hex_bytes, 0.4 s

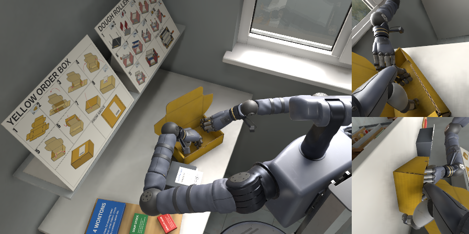R 155 1249 1027, -55 64 54, -69 1 -72, 41, tips 15 19 124, 21 75 126, 4 74 125, -12 74 121, -27 77 110. L 70 1269 898, -2 100 5, -86 0 -51, 49, tips 14 -15 124, 21 -79 125, 4 -79 125, -13 -80 122, -28 -82 109. Base. Camera 1286, 0 76 65, 100 0 0

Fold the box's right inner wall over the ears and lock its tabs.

7BF80A7A68349078167AB8017BE8008018387FE8018417FF7FF84580180A8458028008008008008008006F0800800800800800800800800800800800800800800800800800800
